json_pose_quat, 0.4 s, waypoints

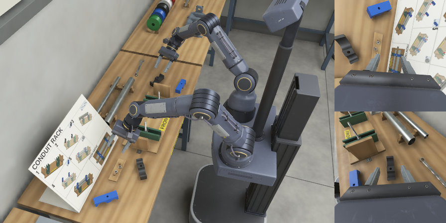R 543 -342 84, 32 68 -65, 90 -43 0, 60. L 585 301 138, 42 31 -85, 89 2 45, 60. Base. Camera 193 1067 1245, 15 -67 -73, -97 -23 1
{"right": {"position": [0.543, -0.342, 0.084], "rotation": [0.223, -0.768, -0.487, -0.351], "gripper": 0.060}, "left": {"position": [0.585, 0.301, 0.138], "rotation": [0.054, 0.646, 0.712, 0.270], "gripper": 0.060}, "base": [0.000, 0.000, 0.000]}

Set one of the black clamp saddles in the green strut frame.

{"left": {"position": [0.513, 0.295, 0.090], "rotation": [-0.112, 0.543, 0.819, 0.151]}}
